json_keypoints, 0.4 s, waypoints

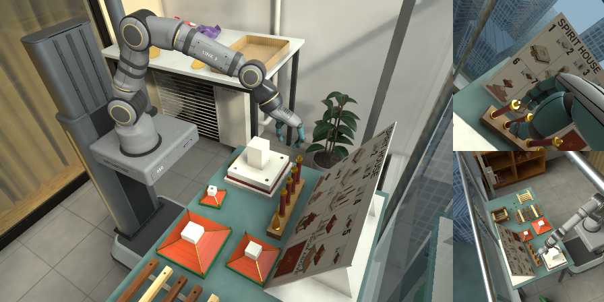R 564 117 176, -1 -1 -100, 100 1 -1, 32, tips 13 16 105, 18 61 105, 3 60 106. Camera 784 -498 708, -44 62 -66, 85 52 -8
{"arm": {"points": [565.2, 118.3, 296.3, 538.3, 117.2, 176.5, 590.2, 117.5, 176.1], "thumb": [13.1, 16.0, 104.7], "index": [18.1, 60.7, 105.2], "middle": [3.4, 60.4, 105.6]}}

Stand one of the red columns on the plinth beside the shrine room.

{"arm": {"points": [603.0, 117.1, 277.2, 581.4, 117.0, 157.2, 624.5, 117.2, 157.2], "thumb": [13.1, 21.0, 103.9], "index": [18.0, 57.7, 104.4], "middle": [3.4, 58.3, 104.8]}}
